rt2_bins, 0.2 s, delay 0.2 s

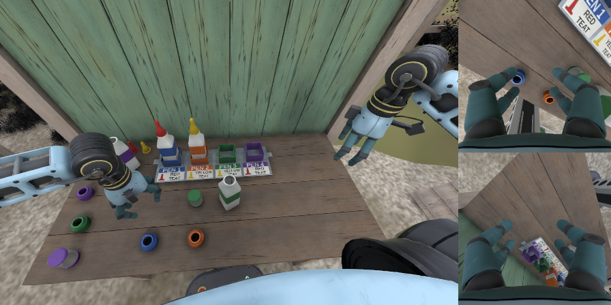R 344 -410 240, 0 1 -100, -73 68 0, 67, tips 19 -42 131, 19 42 131, -19 42 131, -19 -42 131. L 370 175 138, 1 0 -100, 47 -88 1, 52, tips 19 34 131, 19 -34 131, -19 -34 131, -19 34 131. Base. Camera 126 -19 613, 60 -15 -79, -24 -97 0

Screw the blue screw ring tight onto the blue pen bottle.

0 128 128 128 128 128 128 99 128 128 128 128 128 128 128 128 128 128 128 128 113 133 112 128 128 136 135 128 128 128 128 128 128 128 128 128 128 128 128 128 128 128
